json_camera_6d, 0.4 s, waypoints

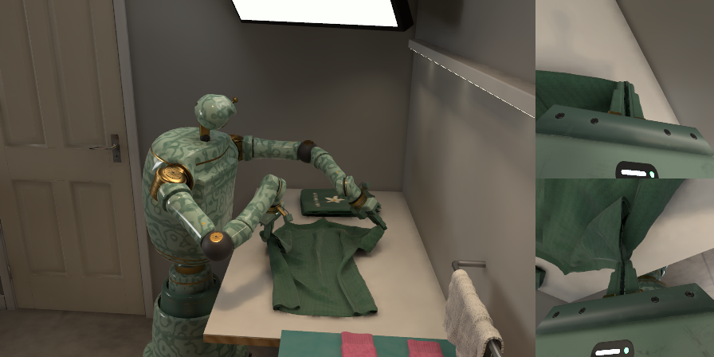R 2 195 1795, -7 79 61, -56 48 -68, 4. L 429 174 1916, 68 68 26, 47 -15 -87, 5. Base. Camera 1708, -1 -94 -33
{"right": {"position": [0.002, 0.195, 1.795], "rotation": [0.823, 0.393, -0.410, -0.563, 0.475, -0.676], "gripper": 0.004}, "left": {"position": [0.429, 0.174, 1.916], "rotation": [0.557, -0.714, 0.425, 0.473, -0.148, -0.869], "gripper": 0.005}, "base": [0.000, 0.000, 0.000]}

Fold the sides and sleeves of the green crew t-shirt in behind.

{"right": {"position": [-0.020, 0.223, 1.798], "rotation": [0.720, 0.446, -0.531, -0.685, 0.335, -0.648], "gripper": 0.006}, "left": {"position": [0.469, 0.187, 1.942], "rotation": [0.416, -0.710, 0.568, 0.516, -0.329, -0.791], "gripper": 0.000}, "base": [0.000, 0.000, 0.000]}
